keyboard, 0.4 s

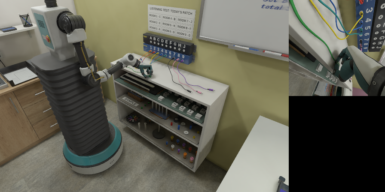R 23 689 1209, 45 81 -37, 70 -7 71, 1, tips 17 35 106, 18 57 107, 6 44 67, -10 40 59, -21 39 53. Base. Camera 1549, -2 58 81, 100 3 0

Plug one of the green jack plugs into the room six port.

> d17 r42 w13 k3 q10 j2 x1 thumb 0 1 0 middle 0 0 -3 ring 0 1 -2 little 0 1 -1
